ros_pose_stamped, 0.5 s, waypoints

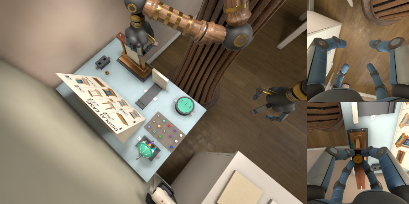R 285 -407 1059, 0 -1 -100, 31 -95 1, 32, tips 0 -25 179, 26 0 179, 0 26 179, -26 0 179. L 347 308 974, 0 0 -100, -71 -71 0, 90, tips 0 55 179, 55 0 179, 0 -55 179, -54 0 179. Base. Camera 745 -161 1740, -28 -11 -95, -34 94 -1
right_pose: {position: {x: 0.2845, y: -0.4067, z: 1.0592}, orientation: {x: 0.988, y: 0.155, z: -0.003, w: 0.005}}
right_gripper: {position: 0.0317}
right_thumb: {thumb_x: 0.0000, thumb_y: -0.0254, thumb_z: 0.1786}
right_index: {index_x: 0.0258, index_y: -0.0003, index_z: 0.1790}
right_middle: {middle_x: 0.0001, middle_y: 0.0258, middle_z: 0.1789}
right_ring: {ring_x: -0.0255, ring_y: -0.0001, ring_z: 0.1790}
left_pose: {position: {x: 0.3466, y: 0.3080, z: 0.9737}, orientation: {x: 0.924, y: -0.382, z: 0.001, w: 0.001}}
left_gripper: {position: 0.0899}
left_thumb: {thumb_x: 0.0000, thumb_y: 0.0548, thumb_z: 0.1788}
left_index: {index_x: 0.0547, index_y: 0.0000, index_z: 0.1789}
left_middle: {middle_x: 0.0000, middle_y: -0.0547, middle_z: 0.1789}
left_ring: {ring_x: -0.0543, ring_y: 0.0000, ring_z: 0.1791}
base: {forward: 0.0000, left: 0.0000, turn_left: 0.000}

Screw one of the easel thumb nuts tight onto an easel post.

right_pose: {position: {x: 0.2846, y: -0.4071, z: 1.0585}, orientation: {x: 0.763, y: 0.647, z: -0.001, w: 0.001}}
right_gripper: {position: 0.0308}
right_index: {index_x: 0.0259, index_y: -0.0002, index_z: 0.1790}
right_middle: {middle_x: 0.0000, middle_y: 0.0259, middle_z: 0.1788}
right_ring: {ring_x: -0.0256, ring_y: -0.0002, ring_z: 0.1790}
left_pose: {position: {x: 0.3468, y: 0.3080, z: 0.9733}, orientation: {x: 0.924, y: -0.382, z: 0.001, w: 0.001}}
left_thumb: {thumb_x: 0.0000, thumb_y: 0.0547, thumb_z: 0.1788}
left_index: {index_x: 0.0548, index_y: 0.0000, index_z: 0.1792}
left_middle: {middle_x: 0.0000, middle_y: -0.0547, middle_z: 0.1792}
left_ring: {ring_x: -0.0548, ring_y: 0.0000, ring_z: 0.1792}
base: {forward: 0.0003, left: 0.0000, turn_left: 0.000}
